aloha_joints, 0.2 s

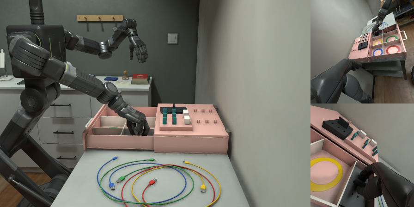R joints 90 60 -121 99 -147 37 -99, 526 -338 852, 9 0 -100, 99 -8 9, 19, tips 14 30 124, 24 64 126, 6 64 125, -10 42 59, -22 40 53. L joints 60 49 -32 107 84 -89 -10, 458 214 1085, 0 0 -100, -57 82 0, 96, tips 15 12 123, 21 -106 124, 4 -106 125, -13 -107 122, -28 -104 102. Torso joints 329. Base. Camera 641 -1363 1324, -4 95 -31, 100 4 0
[1.039, 0.855, -0.564, 1.860, 1.471, -1.560, -0.174, 1.00, 0.015, 0.012, 0.123, 0.021, -0.106, 0.124, 0.004, -0.106, 0.125, -0.013, -0.107, 0.122, -0.028, -0.104, 0.102, 1.574, 1.046, -2.114, 1.728, -2.570, 0.653, -1.719, 0.19, 0.014, 0.030, 0.124, 0.024, 0.064, 0.126, 0.006, 0.064, 0.125, -0.010, 0.042, 0.059, -0.022, 0.040, 0.053, 0.329, 0.000, 0.000, 0.000]

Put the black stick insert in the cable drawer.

[1.039, 0.855, -0.564, 1.861, 1.471, -1.560, -0.174, 1.00, 0.015, 0.012, 0.123, 0.021, -0.106, 0.124, 0.004, -0.106, 0.125, -0.013, -0.107, 0.122, -0.028, -0.104, 0.102, 1.579, 1.048, -2.114, 1.731, -2.565, 0.656, -1.723, 0.21, 0.014, 0.029, 0.124, 0.024, 0.064, 0.125, 0.006, 0.064, 0.125, -0.010, 0.041, 0.063, -0.021, 0.039, 0.057, 0.329, 0.000, 0.000, 0.000]
